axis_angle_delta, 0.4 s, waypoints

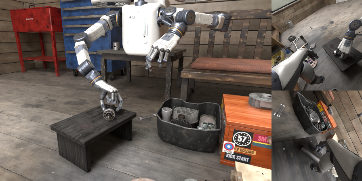R 447 16 180, 22 14 -97, -39 92 5, 46, tips 14 16 125, 24 77 125, 6 77 125, -10 40 66, -21 39 60. L 424 220 391, -9 -23 -97, -95 31 1, 65, tips 15 -7 124, 24 -86 125, 6 -86 125, -10 -40 66, -21 -39 60. Camera 1115 432 497, -88 -38 -28, -40 92 0

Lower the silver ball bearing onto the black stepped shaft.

right position: -0.4 -0.4 7.0; gripper: 4.6; thumb: 0.0 0.0 0.0; index: 0.0 0.0 0.0; middle: 0.0 0.0 0.0; ring: 0.0 0.0 0.0; little: 0.0 0.0 0.0
left position: 0.0 0.0 0.0; gripper: 6.5; thumb: 0.0 0.0 0.0; index: 0.0 0.0 0.0; middle: 0.0 0.0 0.0; ring: 0.0 0.0 0.0; little: 0.0 0.0 0.0
